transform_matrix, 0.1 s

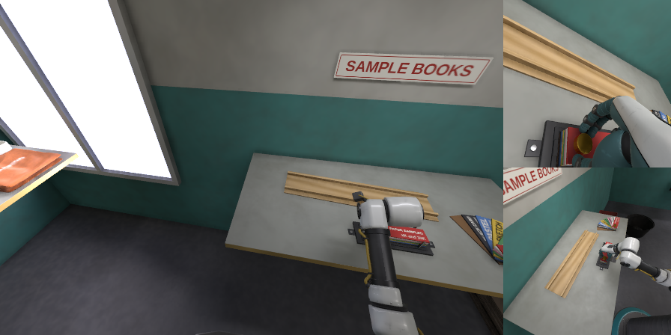R 534 -355 64, 0 -1 -100, 88 -47 0, 30, tips 15 24 124, 24 69 125, 7 70 125, -10 40 61, -21 39 56. Base. Camera 80 8 662, 76 11 -64, 14 -99 0
matrix: 0.470 0.882 -0.005 0.534 0.882 -0.470 -0.009 -0.355 -0.010 0.000 -1.000 0.064; gripper: 0.030; thumb: 0.015 0.024 0.124; index: 0.024 0.069 0.125; middle: 0.007 0.070 0.125; ring: -0.010 0.040 0.061; little: -0.021 0.039 0.056
base: 0.000 0.000 0.000

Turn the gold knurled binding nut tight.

matrix: 0.001 1.000 -0.004 0.533 1.000 -0.001 -0.001 -0.356 -0.001 -0.004 -1.000 0.064; middle: 0.007 0.069 0.125; ring: -0.010 0.040 0.063; little: -0.021 0.040 0.058
